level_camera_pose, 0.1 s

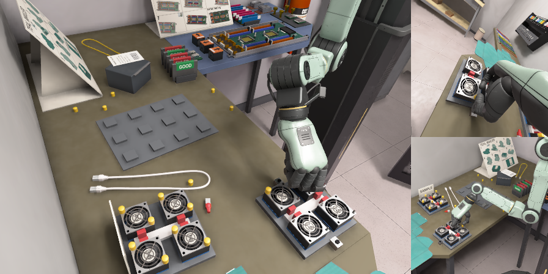R 254 542 431, -1 100 0, 31 0 -95, 6, tips 22 39 124, 24 76 131, 8 52 89, -14 48 80. Base. Camera 594, 4 69 73, 100 -5 0
R564635358499600500531500405006t500500500i500500500m500500500r500500500 B500500500

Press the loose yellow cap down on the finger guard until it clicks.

R564638357500600500531500405010t499496509
